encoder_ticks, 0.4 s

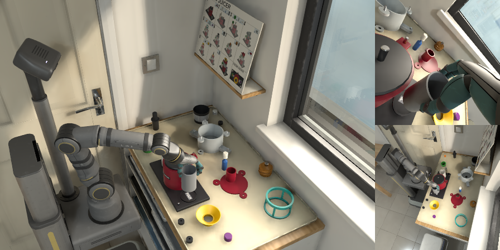R joints 13 -22 -17 121 8 46 -24, 375 -146 154, 0 0 -100, 98 -18 0, 53, tips 13 5 105, 18 71 105, 3 71 105. Torso joints 394. Base. Camera -72 -1032 1177, 35 70 -62, 89 -45 0
2193,1801,1859,3420,2141,2566,1777,53,13,5,105,18,71,105,3,71,105,394,0,0,2048

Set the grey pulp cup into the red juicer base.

2184,1811,1842,3495,2156,2483,1749,38,15,27,103,18,57,104,4,63,104,394,0,0,2048
